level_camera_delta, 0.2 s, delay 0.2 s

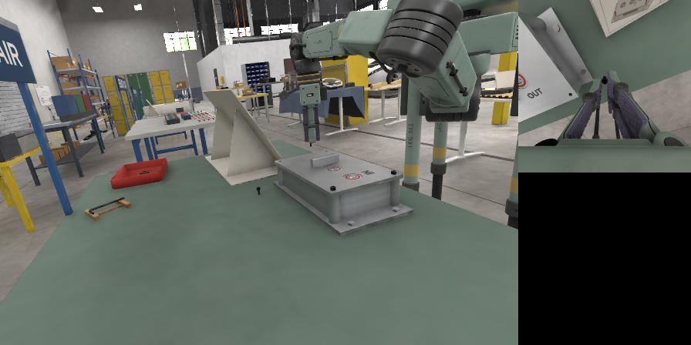R 134 175 832, 0 100 0, 12 0 99, 9. Base. Camera 1139, -4 30 95, 99 12 0

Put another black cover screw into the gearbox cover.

R513483466499396499491 B500500500
